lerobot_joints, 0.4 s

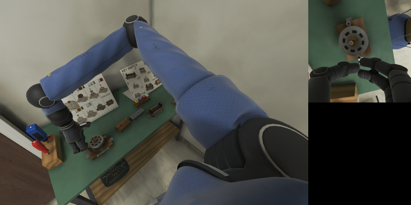R joints 100 16 -110 112 -70 2 20, 627 48 117, -1 0 -100, -97 25 1, 0, tips 0 -11 159, 15 9 160, -15 7 160. Torso joints 756. Base. Camera 123 -55 756, 57 -45 -69, -62 -79 0
{"j1.pos": 99.7, "j2.pos": 15.6, "j3.pos": -110.5, "j4.pos": 112.3, "j5.pos": -70.0, "j6.pos": 2.4, "j7.pos": 19.7, "grip.pos": 0, "thumb_x.pos": 0.0, "thumb_y.pos": -11.5, "thumb_z.pos": 158.8, "index_x.pos": 15.2, "index_y.pos": 8.7, "index_z.pos": 160.4, "middle_x.pos": -15.2, "middle_y.pos": 6.9, "middle_z.pos": 159.7, "t1.pos": 755.9, "forward.pos": 0.0, "left.pos": 0.0, "turn_left.pos": 0.0}

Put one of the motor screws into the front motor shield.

{"j1.pos": 99.1, "j2.pos": 15.5, "j3.pos": -110.9, "j4.pos": 111.7, "j5.pos": -70.0, "j6.pos": 2.2, "j7.pos": 19.2, "grip.pos": 0, "thumb_x.pos": 0.0, "thumb_y.pos": -10.3, "thumb_z.pos": 158.4, "index_x.pos": 15.2, "index_y.pos": 7.1, "index_z.pos": 160.0, "middle_x.pos": -15.2, "middle_y.pos": 6.8, "middle_z.pos": 159.7, "t1.pos": 755.9, "forward.pos": 0.1, "left.pos": 0.0, "turn_left.pos": 0.0}
